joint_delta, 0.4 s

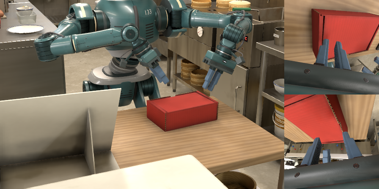R joints 86 37 -77 109 -94 67 -16, 471 -20 140, 24 51 -83, -97 9 -23, 46. L joints 92 39 -87 82 110 -76 40, 540 130 116, 1 -44 -90, -2 -90 44, 14. Torso joints 336. Base. Camera 1891 -652 680, -87 34 -36, 36 93 0

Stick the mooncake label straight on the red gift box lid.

R502711526640462515785497 L586282426342411338503500 T503 B500500500
